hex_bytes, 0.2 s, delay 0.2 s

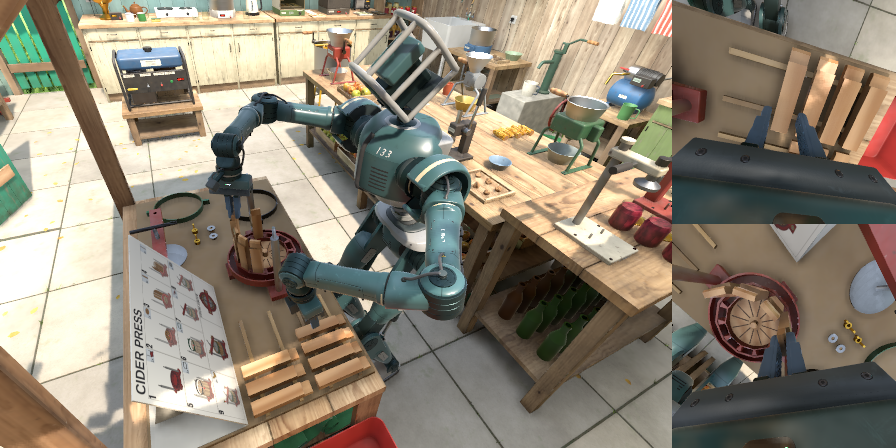R -269 638 802, -2 99 -11, -100 -1 4, 9. L -29 761 537, 15 98 13, 47 4 -88, 35. Base. Camera 846, 3 64 77, 100 -5 0

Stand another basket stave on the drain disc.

800800800800800800FFF80080080A800800800AEF800800800
